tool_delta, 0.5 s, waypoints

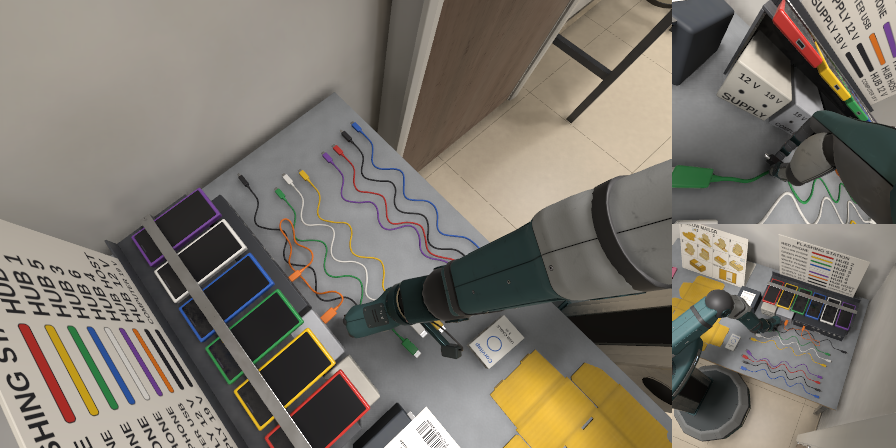R 20 702 35, -3 99 10, -96 -1 -26, 0, tips 14 35 125, 16 57 127, 6 44 69. Base. Camera 719, -5 95 31, 100 5 0

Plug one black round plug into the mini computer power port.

R489502502497535552499t501505499i501494498m500500500 B500500500
